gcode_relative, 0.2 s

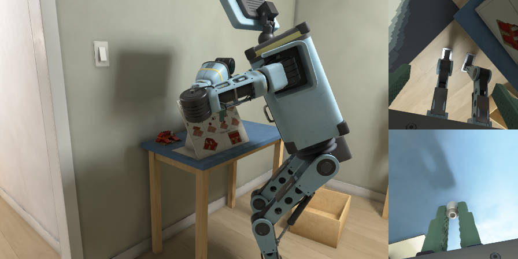R 308 -461 41, 1 -1 -100, -64 -76 0, 14. L 279 107 228, 0 0 -100, 0 -100 0, 110. Base. Camera 193 1333 492, 16 -95 -26, -99 -17 1

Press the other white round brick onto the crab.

T1 G91 G1 X46.6 Y29.5 Z4.4 A0.1 B0.1 C0.4 S0.4
